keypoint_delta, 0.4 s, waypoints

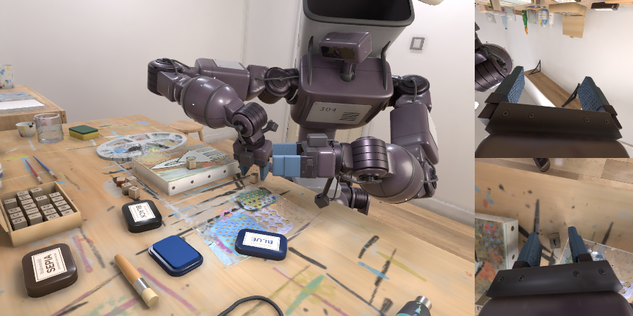R 71 346 786, 17 94 31, 89 -1 -46, 48. L 96 219 567, -99 10 11, -12 -10 -99, 94. Camera 382, 2 37 93, 100 -6 0

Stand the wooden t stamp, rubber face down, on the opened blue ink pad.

R501507499499500501499501501 L500500500
